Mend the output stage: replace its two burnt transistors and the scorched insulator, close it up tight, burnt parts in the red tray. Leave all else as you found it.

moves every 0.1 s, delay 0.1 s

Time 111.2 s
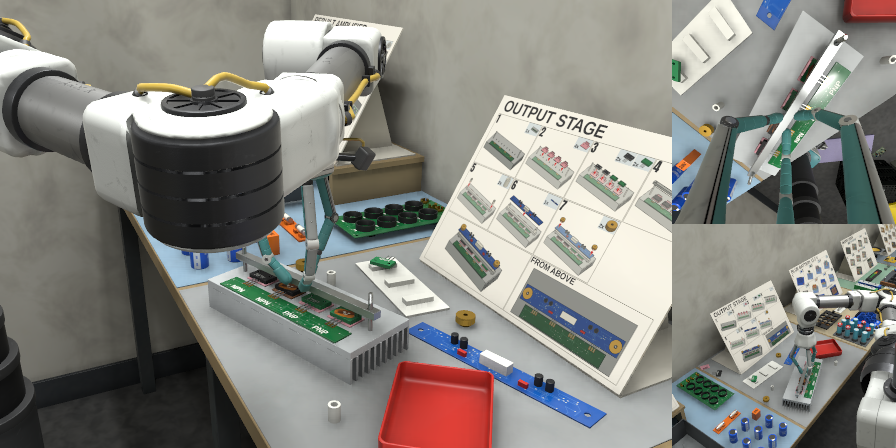C521 R489599450500600500431500428020t500493699i516514698m484514697e477534363

hold
hold
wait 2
R499496501t500516494i493492497m507492497
R499492501
R498489501
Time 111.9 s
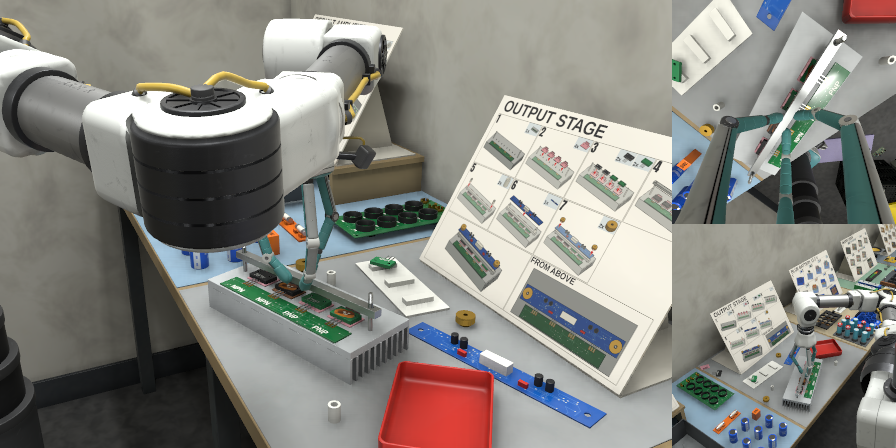C521 R489599450500600500431500428019t500493699i516514697m485514697e477534363

R498490500
hold
hold
hold
R499497500
R499496501
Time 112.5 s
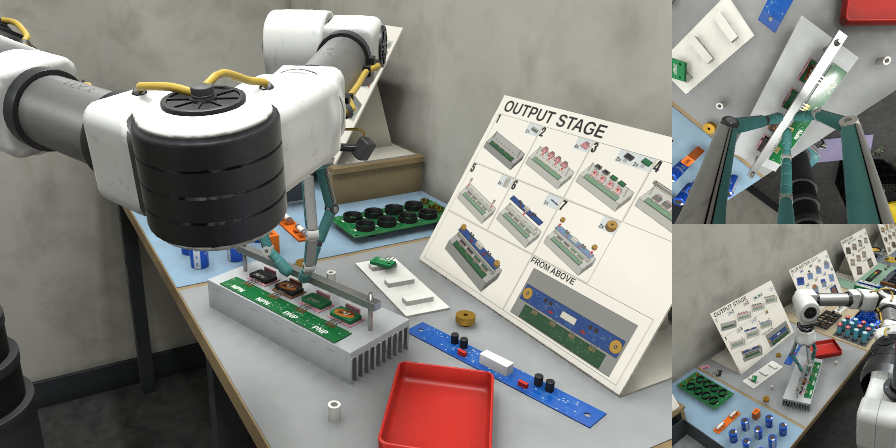C521 R489596450500600500431500428019t500493699i515514697m485514697e477534363

R499494501
R498493501
R498492500
R498492500
hold
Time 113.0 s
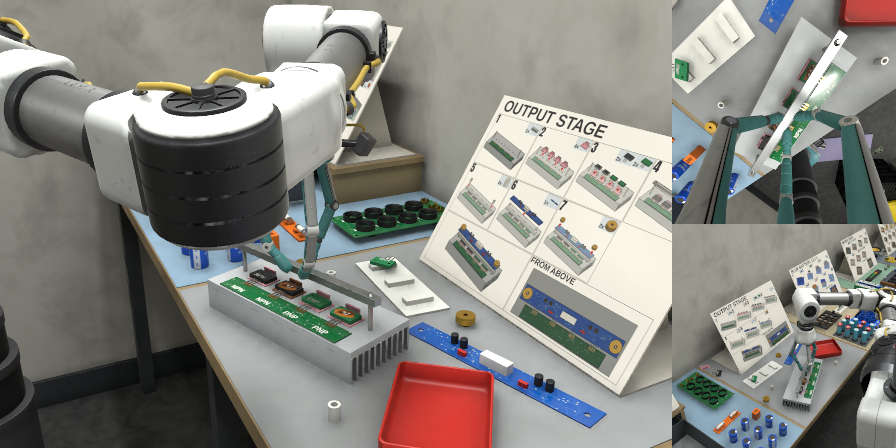C521 R489594450500600500431500428019t500493699i515514697m486514697e478534363

hold
hold
R499497500
R499496500
R499493501
R498490501
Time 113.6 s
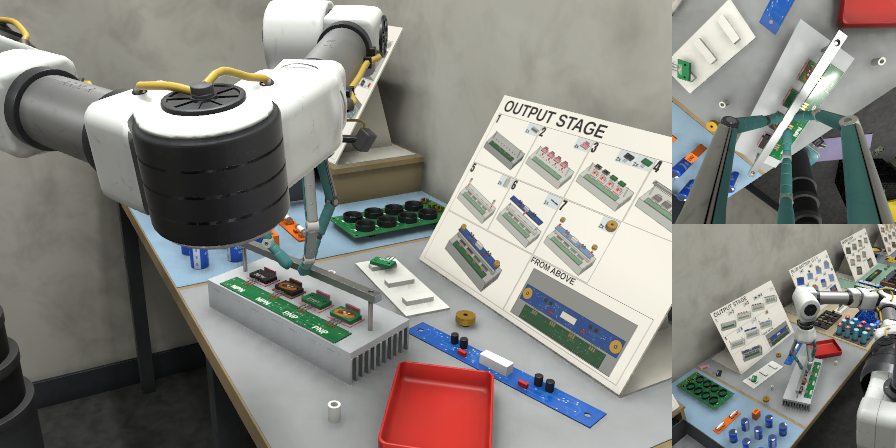C521 R489593450500600500431500428019t500493699i515514697m486514697e478534364

R498488501
R498488500
R499491500
R499494500
hold
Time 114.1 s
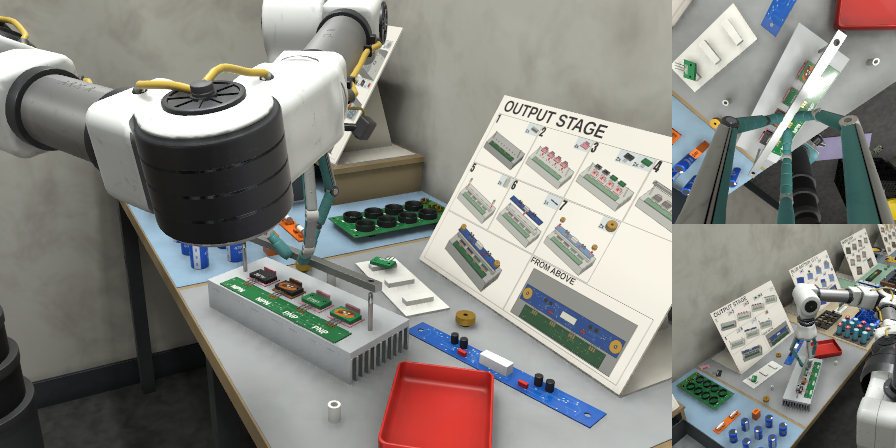C521 R489590450500600500431500428019t500493699i515514697m486514697e478533364

hold
R498498501
R498497499
R495494492500502500500
R492491481500504500500
R488493466500507499500
R484497454500509499500
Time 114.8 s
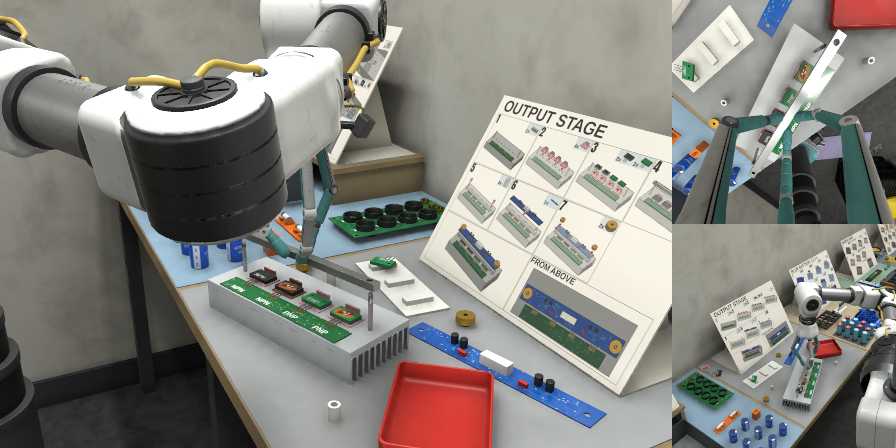C521 R488588448500600500429500429019t500493699i515514697m486514697e476532361

R482503447500511499500e436465451
R481507445500512500500
R482514447501513500500
R483521450501513500500
R484530457500513499500
